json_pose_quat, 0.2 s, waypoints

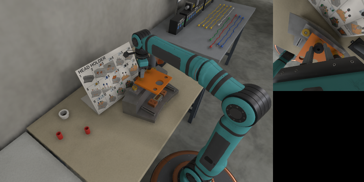R 571 166 222, 0 0 -100, 99 -12 0, 33. Base. Camera -211 488 949, 65 -24 -72, -35 -94 1
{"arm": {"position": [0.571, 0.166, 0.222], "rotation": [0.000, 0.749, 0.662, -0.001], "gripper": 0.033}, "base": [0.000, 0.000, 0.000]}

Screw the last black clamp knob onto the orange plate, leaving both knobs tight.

{"arm": {"position": [0.572, 0.166, 0.222], "rotation": [0.000, 0.752, 0.659, 0.000], "gripper": 0.000}}
